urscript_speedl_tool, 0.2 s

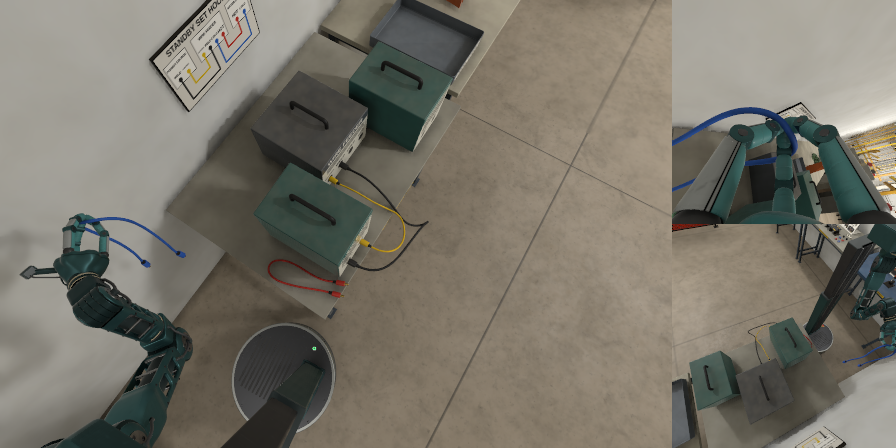R -617 743 235, -27 11 96, 82 -50 28, 0, tips 0 -6 153, 6 3 152, -5 3 151. Base. Camera 2102, -3 96 29, 100 3 0

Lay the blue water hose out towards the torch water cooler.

speedl(in_tool([0.000, 0.000, 0.000, 0.00, 0.00, 0.00]), a=5)
rq_move(182)
set_thumb([0.000, 0.000, 0.000])
set_index([0.000, 0.000, 0.000])
set_middle([0.000, 0.000, 0.000])
set_base([-0.188, -0.005, 0.27])
